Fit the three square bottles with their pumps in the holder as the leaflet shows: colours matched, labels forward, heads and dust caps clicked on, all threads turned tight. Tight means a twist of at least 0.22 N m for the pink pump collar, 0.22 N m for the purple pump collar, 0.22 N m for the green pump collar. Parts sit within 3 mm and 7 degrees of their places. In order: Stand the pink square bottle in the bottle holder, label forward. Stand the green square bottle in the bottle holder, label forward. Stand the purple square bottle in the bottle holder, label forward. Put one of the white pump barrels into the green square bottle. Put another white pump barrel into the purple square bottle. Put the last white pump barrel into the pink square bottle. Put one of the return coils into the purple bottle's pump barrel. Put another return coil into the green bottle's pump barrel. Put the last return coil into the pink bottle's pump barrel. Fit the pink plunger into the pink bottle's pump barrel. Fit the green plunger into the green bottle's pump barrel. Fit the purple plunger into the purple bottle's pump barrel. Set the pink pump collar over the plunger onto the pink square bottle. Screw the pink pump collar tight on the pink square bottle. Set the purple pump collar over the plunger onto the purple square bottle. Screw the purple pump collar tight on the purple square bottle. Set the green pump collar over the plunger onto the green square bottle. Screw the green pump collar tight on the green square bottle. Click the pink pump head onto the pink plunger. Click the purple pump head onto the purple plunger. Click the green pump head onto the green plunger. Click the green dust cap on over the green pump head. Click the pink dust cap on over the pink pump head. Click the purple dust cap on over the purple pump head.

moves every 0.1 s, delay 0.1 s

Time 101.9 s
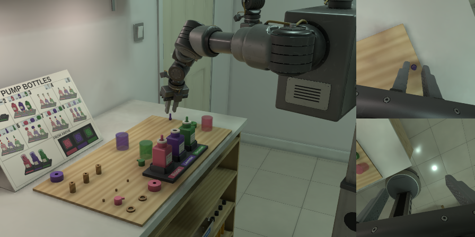C521 R574576648500600500563500578110e634494654 L489637627483593534589500545024e511548548

L501508500500500500476
hold
hold
L500500499
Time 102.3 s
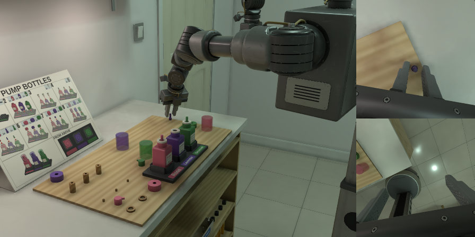C521 R574576648500600500563500578110e634494654 L489640627484593534590500544011e511550548

hold
hold
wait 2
L500499500
L500496500
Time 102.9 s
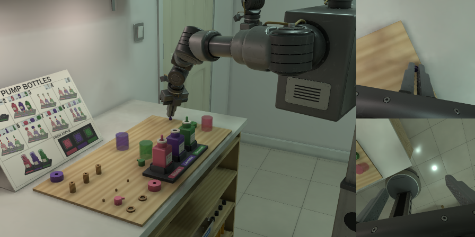C521 R574576648500600500563500578110e634494654 L489640627484593534590500544007e511550548

L500492500
L500488498
L500485493500501500500
L500480485500502500500
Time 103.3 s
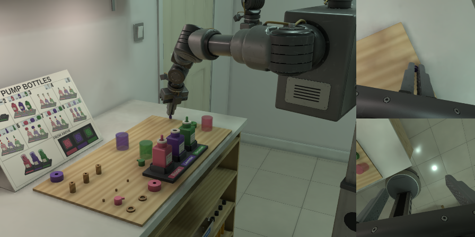C521 R574576648500600500563500578110e634494654 L489637627484593534590500544007e508547546

L500476473500504500500
L501472462500506500500
L501471449500508499500
L502469440500509499500
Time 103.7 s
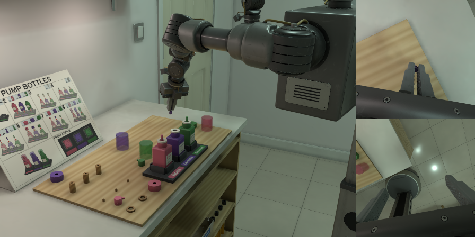C521 R574576648500600500563500578110e634494654 L490628616485592535592500539007e495535533

L502469434499510499500e461463444
L503470434499511499500
L502473434499511499500
L502475434499510499500
